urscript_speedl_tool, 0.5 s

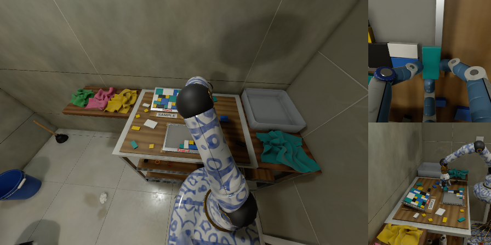R 105 636 471, 0 99 -12, 58 10 81, 26, tips 0 -20 147, 21 12 147, -16 9 146. Base. Head 6 53. Camera 703, 0 80 60, 100 0 0

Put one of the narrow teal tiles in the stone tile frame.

speedl(in_tool([-0.006, -0.010, 0.005, 0.01, 0.00, 0.00]), a=5)
rq_move(235)
set_thumb([0.000, -0.002, 0.000])
set_index([0.003, 0.000, 0.000])
set_middle([-0.006, 0.004, 0.003])
set_base([0.000, 0.000, 0.000])
set_head([0.00, 0.00])
